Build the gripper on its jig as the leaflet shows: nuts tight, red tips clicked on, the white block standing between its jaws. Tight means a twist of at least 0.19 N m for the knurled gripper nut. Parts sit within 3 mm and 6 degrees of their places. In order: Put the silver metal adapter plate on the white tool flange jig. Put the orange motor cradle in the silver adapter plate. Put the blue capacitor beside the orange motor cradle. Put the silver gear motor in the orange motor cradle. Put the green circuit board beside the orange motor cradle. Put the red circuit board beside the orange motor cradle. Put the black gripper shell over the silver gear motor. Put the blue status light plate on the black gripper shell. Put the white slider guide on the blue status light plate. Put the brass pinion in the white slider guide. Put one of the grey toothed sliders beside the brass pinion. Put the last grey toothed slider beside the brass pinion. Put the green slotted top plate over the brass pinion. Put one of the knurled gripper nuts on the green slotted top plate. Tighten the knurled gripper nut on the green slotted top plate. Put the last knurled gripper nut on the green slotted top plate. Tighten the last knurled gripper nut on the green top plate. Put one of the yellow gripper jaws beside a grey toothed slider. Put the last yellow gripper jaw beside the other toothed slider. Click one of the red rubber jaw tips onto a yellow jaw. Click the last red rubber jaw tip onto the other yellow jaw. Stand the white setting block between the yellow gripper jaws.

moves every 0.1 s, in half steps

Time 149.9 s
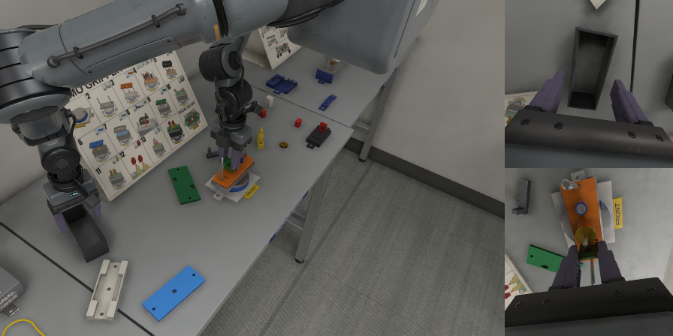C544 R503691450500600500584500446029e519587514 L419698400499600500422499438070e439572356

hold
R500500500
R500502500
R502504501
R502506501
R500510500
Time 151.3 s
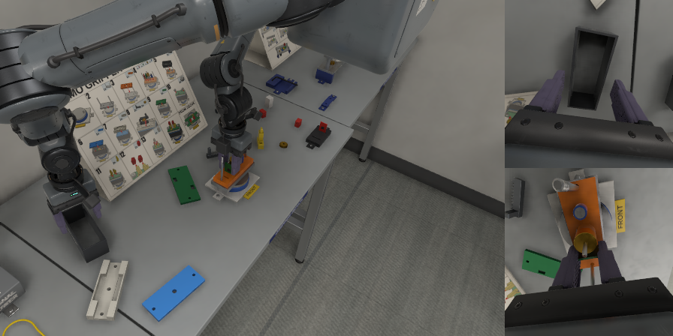C544 R503696450500600500584500446029e520589513 L419698400499600500422499438070e439572356

hold
hold
R500500500501500498510
hold
hold
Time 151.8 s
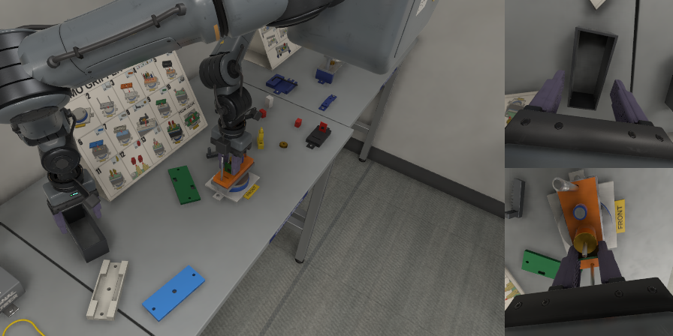C544 R504697450501600501584500446029e520589512 L419698400499600500422499438070e439572356

hold
hold
hold
R500496500
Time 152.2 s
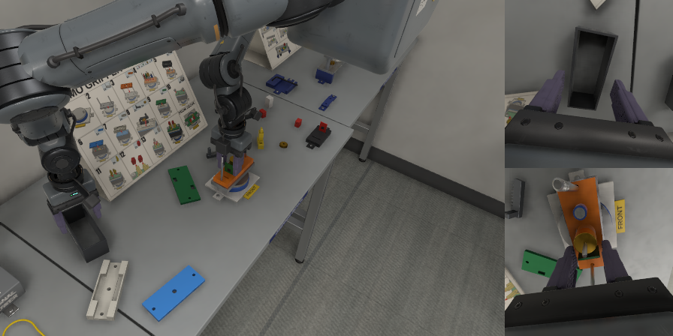C544 R504697450501600500584500446039e520590512 L419698400499600500422499438070e439572356

R500478500
R502456504
R514432516
R530416528e500456549
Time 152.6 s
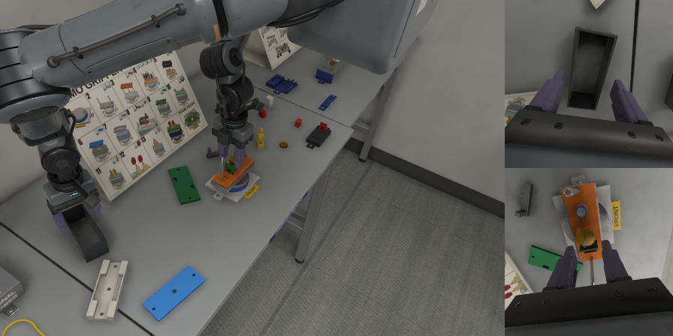C544 R505687451500600500584500446039e519586516 L419698400499600500422499438070e439572356

R550426545e512456564
R566446560e531466576
R581470571e551478581
R586490577e565486580
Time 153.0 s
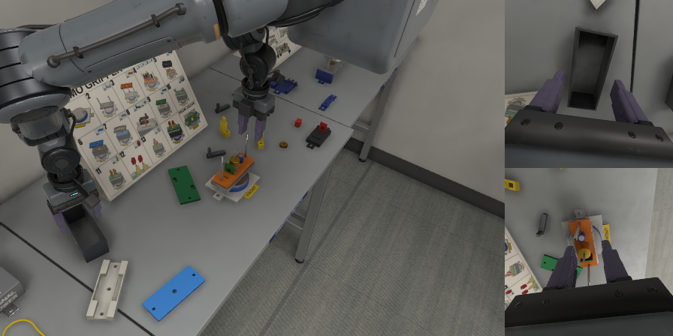C544 R518675464500600500584500446039e526578532 L419698400499600500422499438070e439572356

R588508578e579490582
R586516577e591490577
R585518576e605488574
R585520576e636496573
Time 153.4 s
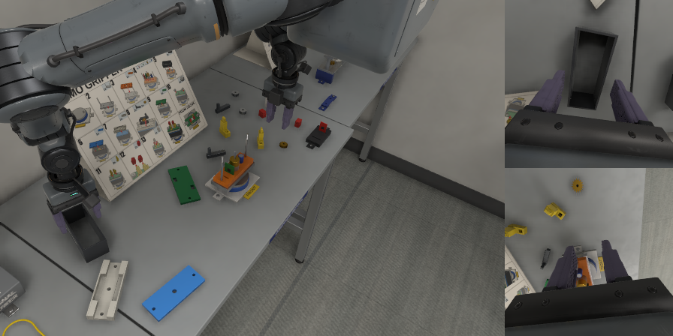C544 R537677481500600500584500446039e546576548 L419698400499600500422499438070e439572356

R587520575498500499500e670498563
R587520575e678482551
R586518577e674468530
R584520578e667460512
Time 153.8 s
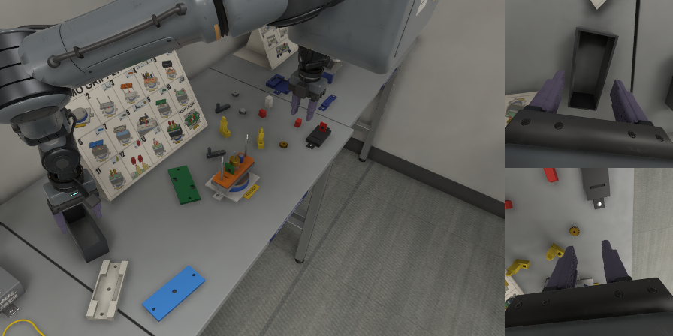C544 R557681497501600500584499446039e583572559 L419698400499600500422499438070e439572356

R584524578e646454499
R580530576e613454492
R568544561e571476488
R552560546e535502489
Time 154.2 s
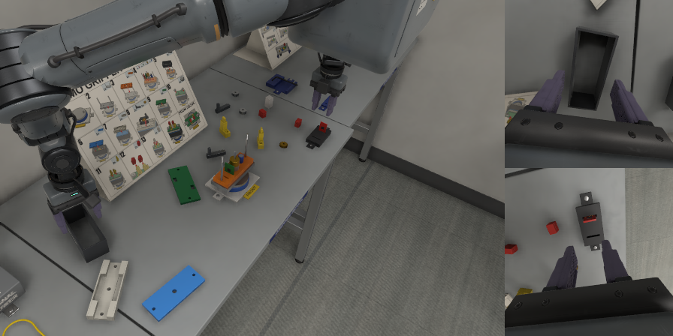C544 R574689513501600500584499446039e608564557 L419698400499600500422499438070e439572356

R528558527e504520493
R510544511e488522497
R501524503
hold
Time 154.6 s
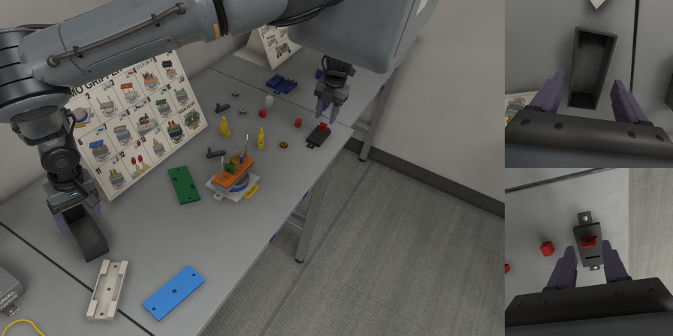C544 R578699517501600500584499446039e607568556 L419698400499600500422499438070e439572356

R500500500502500501500
R500500500
hold
R500504500
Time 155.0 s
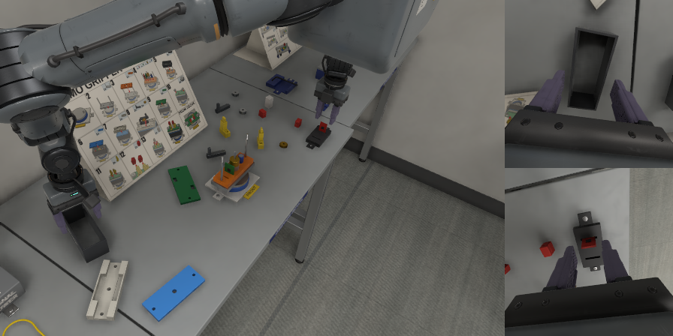C544 R578699517500600500584500446039e607568556 L419698400499600500422499438070e439572356

R500518500
R500534500
R498536499
R500526500
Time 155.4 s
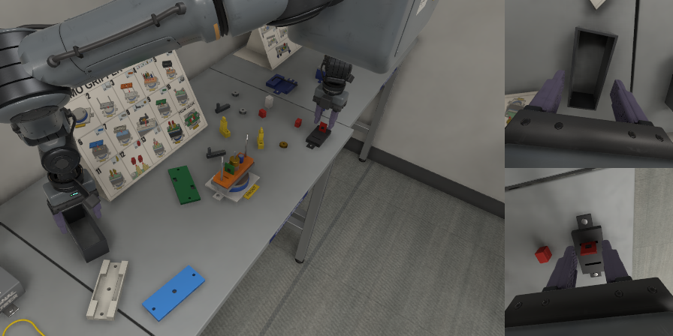C544 R578705517500600500584500446039e604573556 L419698400499600500422499438070e439572356

R500514500
hold
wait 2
R500500500500500500475
hold
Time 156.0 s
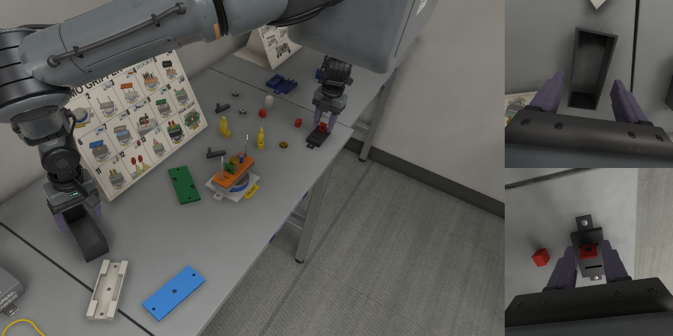C544 R578706517500600500584500446039e603574555 L419698400499600500422499438070e439572356

hold
hold
hold
hold
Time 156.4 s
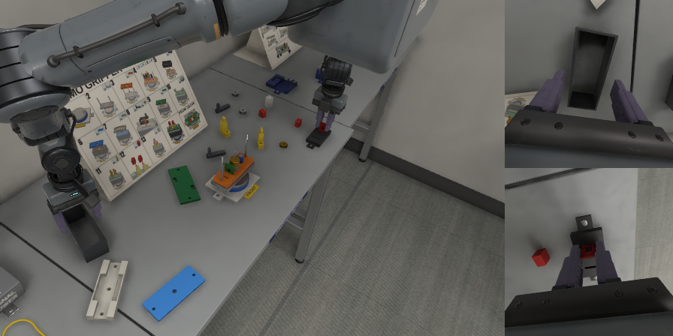C544 R578706517500600500584500446023e603574555 L419698400499600500422499438070e439572356

R500496500 L500512500
R500488500 L502536501
R500474500 L504546500
R498458499 L503540499
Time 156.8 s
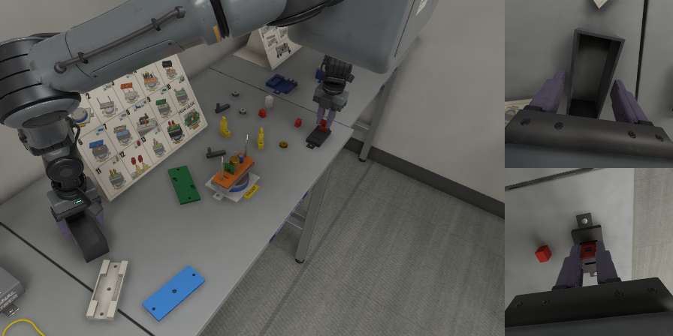C544 R578702517500600500584500446023e605572556 L419705400499600500422499438070e440576359

R487442490 L500526500500498500500
R470426472 L499510502
R450426452e485488509 L498500499500500500500
R430440435e444518510 L498498499
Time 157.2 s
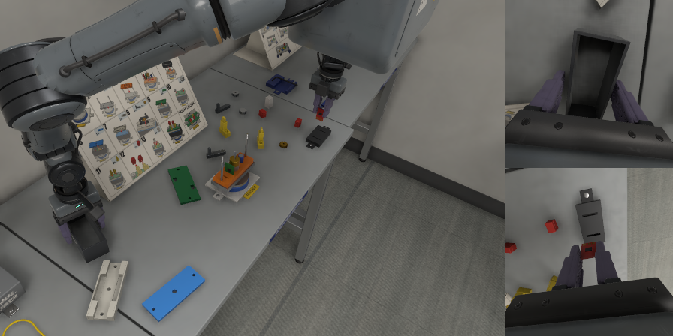C544 R570687509500600500584500446023e607566557 L419708400500600500422500437070e441578360

R416458422 Le497496505
R412470418
R408474417
R411476416
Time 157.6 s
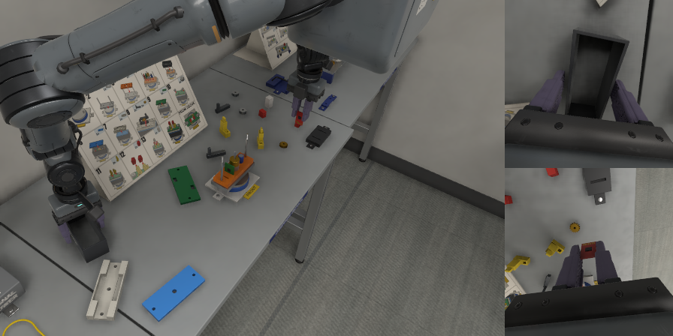C544 R550680491500600500584500446023e584578556 L419708400500600500422500437070e441578361

R411476416e350556454
R410476418e347540443
R410476418e336510434
R411474416e325470429
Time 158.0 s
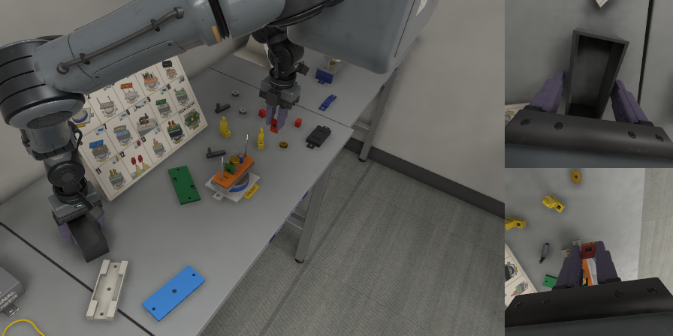C544 R530675473500600500584500446023e550586545 L419708400500600500422499437070e441578361

R412478418e331444419
R412484418e367452411
R414498419e399464409
R416518420e428488411
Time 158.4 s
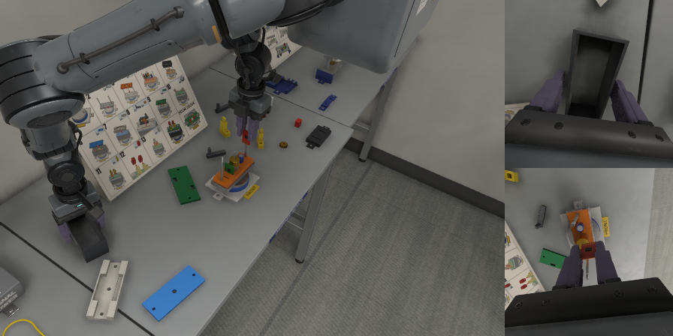C544 R511673455500600501584500446023e519576525 L419708400500600500422499437070e441578361

R428544434e461516422
R451572451e493546439 L500500500
R470578472e509552459
R488564488
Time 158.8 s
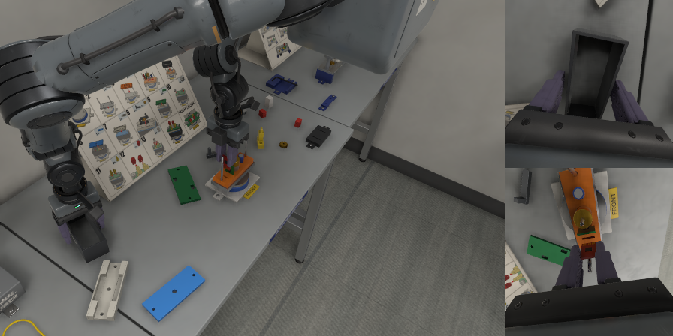C544 R501687446501600500584500446023e515583510 L419708400500600500422499437070e441578361

R497542498
hold
R500504500
hold
hold
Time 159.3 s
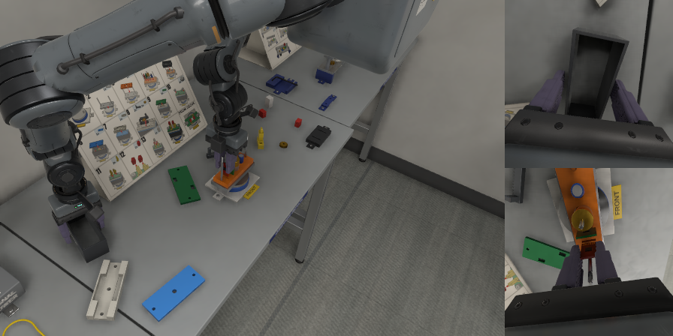C544 R500691446500600500584500446023e516586509 L419708400499600500422499437070e441578361

R502502501
R501504503
R501506503
R500508500
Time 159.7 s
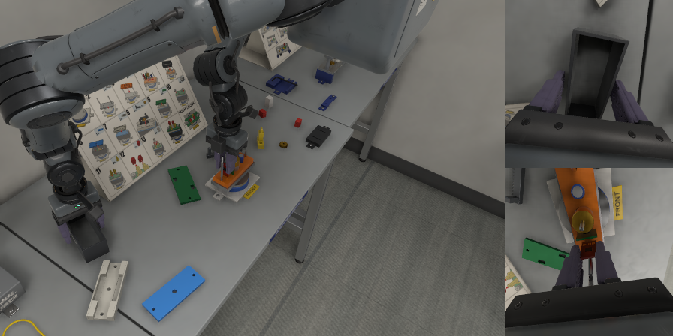C544 R501692446500600500584500446023e516587509 L419708400499600500422499437070e441578361

R500510500
R500510500
R500510500
R501512498
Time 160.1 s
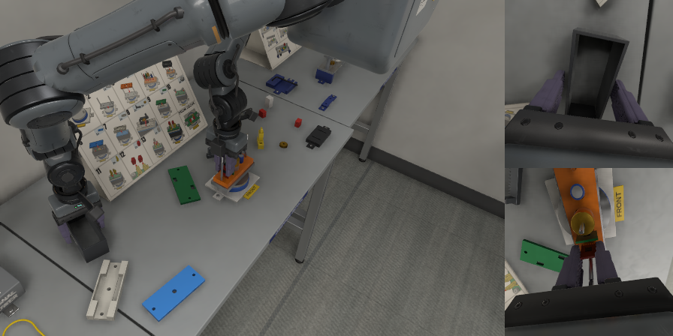C544 R501694446500600500584500446023e517588508 L419708400500600500422499437070e441578361

R501512498
R500510500
R499506502
hold
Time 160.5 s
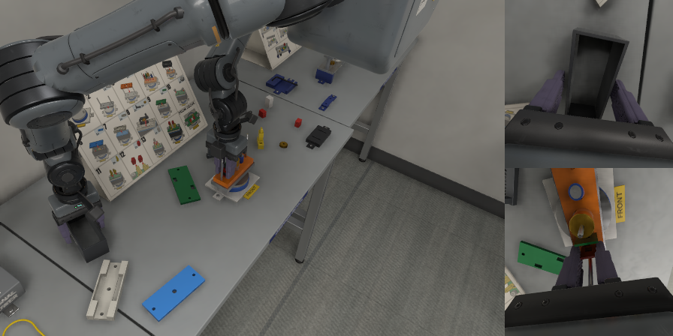C544 R501696446500600500584500446023e517589508 L419708400500600500422499437070e441578361

R500502500
hold
hold
R500500500498500499517 L500500500500500500476
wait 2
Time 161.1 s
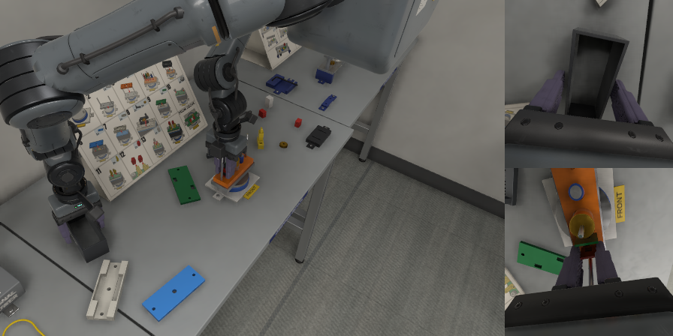C544 R501696446501600500584499446023e517589508 L419708400499600500422499437065e441578361

hold
hold
hold
R500488500 L500492500
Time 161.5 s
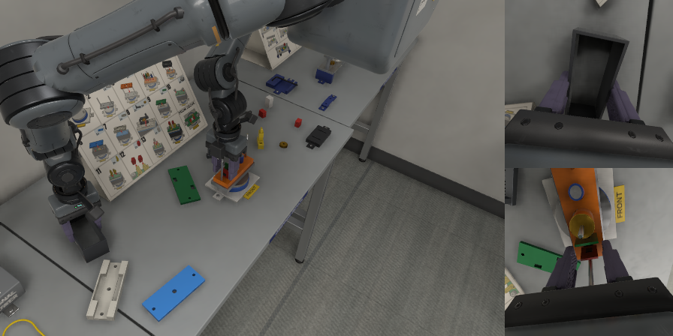C544 R501696446501600500584499446040e517589508 L419707400500600500422500437055e441578361

R502468501 L502476501
R508446510 L507452507500502500500
R520428524e495462542 L522428514500506500500
R538426542e504456559 L546424528500516500500
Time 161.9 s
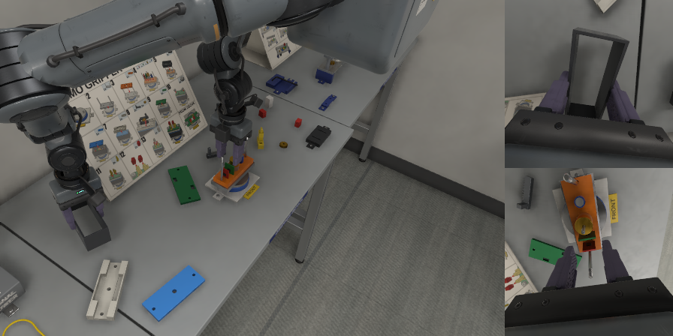C544 R504683449500600499584500446040e517584514 L423695402499600500420499440055e439572356

R555440562e522462575 L569432545500528500500
R569460578e540472584 L587446556499538497500
R575478584e555478586 L594460561499542497500
R577492585e567480586 L596468562500544500500
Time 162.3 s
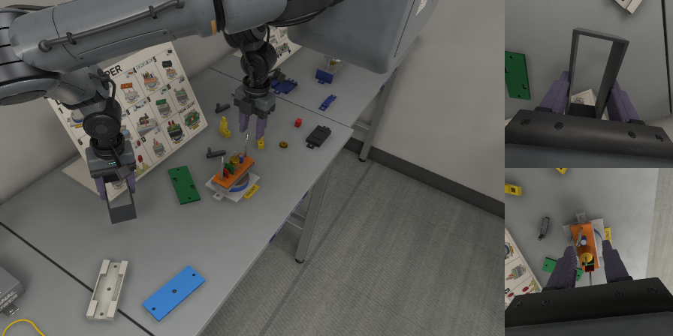C544 R519675466500600500584499446040e525577532 L442684415499600500406500466055e437566357

R578498586e578480583 L598468563500544500500
R577498588e589478581 L598468563498544499500
R576498587e600472578 L598468563498544499500
R577500585e628482574 L596468562500544500500
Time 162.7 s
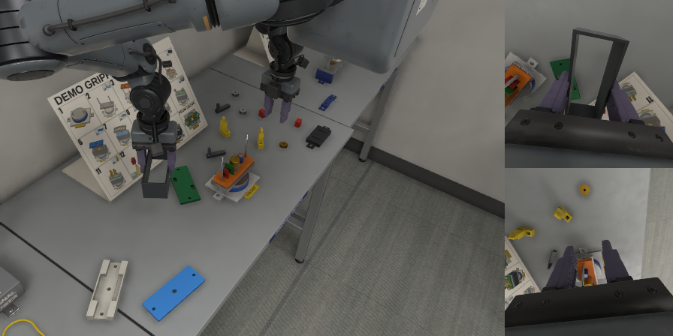C544 R536675485500600500584499446040e544571550 L464677428499600500400499499055e435567370

R578504583e652486566 L597468560500544500500e501504593
R570520576e656492545 L599470561500542500500e507504603
R554540564e627500522 L598470563498542499500e514504610
R538552542e588512505 L596468562498542499500e525504612
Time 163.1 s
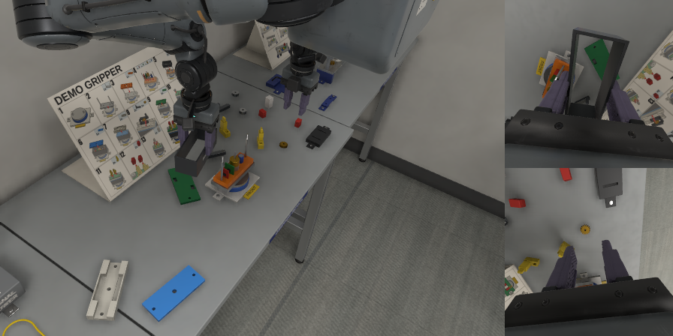C544 R550681501501600500584499446040e576570559 L485670442500600500405500532055e437568393

R518548520e545520495 L594468561500542500500e535504611
R505534508 L589474557500534500500e541508601
R499516502 L579488551500522500500e543504590
L558514536500512500500e540506569
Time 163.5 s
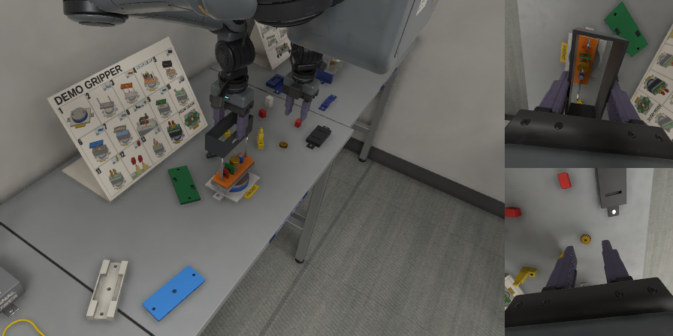C544 R551687502501600500584499446040e581573559 L504666454499600500415499552055e446569415

L532548520e530522535
L514578508501502498500
L503594502
L501590498
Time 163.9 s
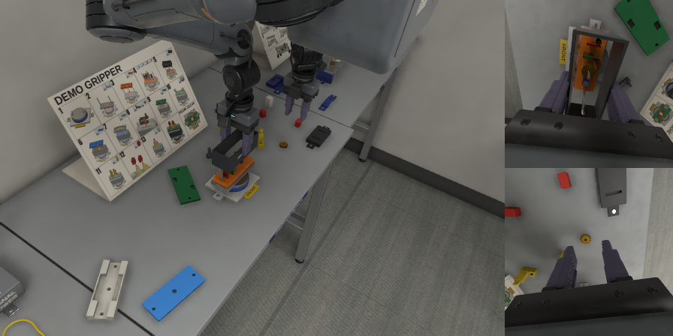C544 R551687502501600500584499446040e581573559 L507684455500600500416500554055e452577419

L500568500
L498540499
R500500500 L498516499
hold
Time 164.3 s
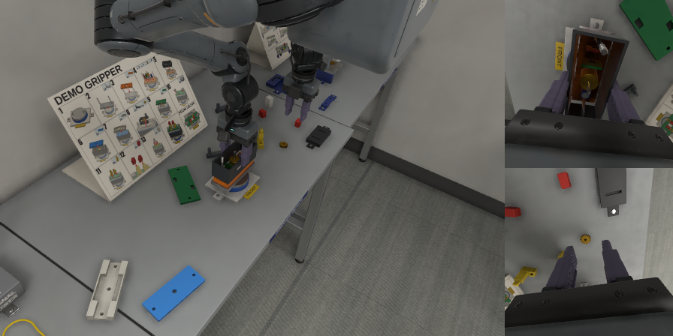C544 R551687502501600500584499446040e581573559 L507691455500600501415500553055e455583418

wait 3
L500502500
L500506500498500499500e504496509
L500508500e505498508
L499508502
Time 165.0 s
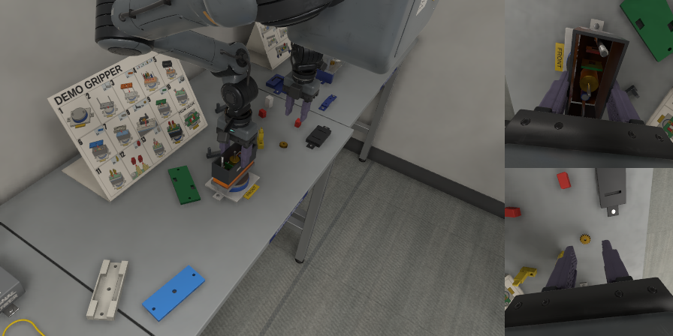C544 R551687502501600500584499446040e581573559 L507692455500600500415500553055e455583419

L500510500
L501510498
L501510498
L500510500
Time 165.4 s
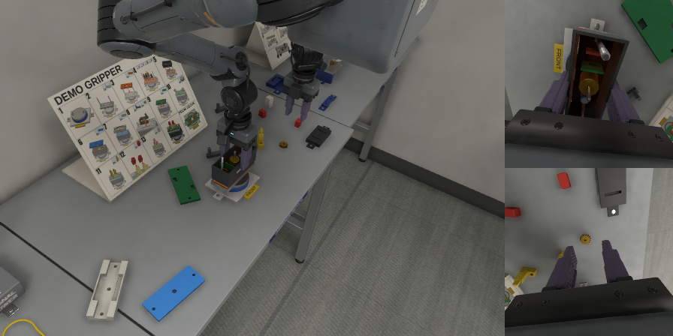C544 R551687502501600500584499446040e581573559 L507695455500600500415500553055e456584418

L500510500
L500508500
hold
hold
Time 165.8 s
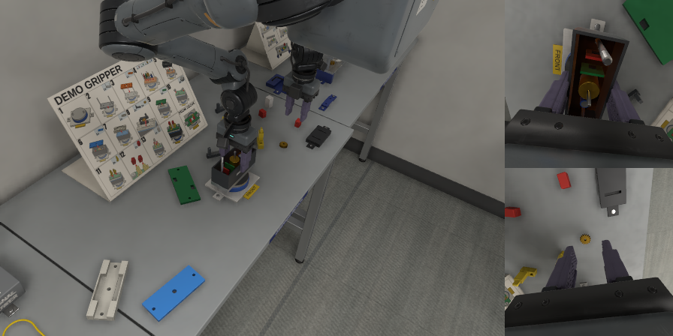C544 R551687502501600500584499446040e581573559 L507696455500600500415500553055e457585418

hold
hold
L500500500500500500515
hold
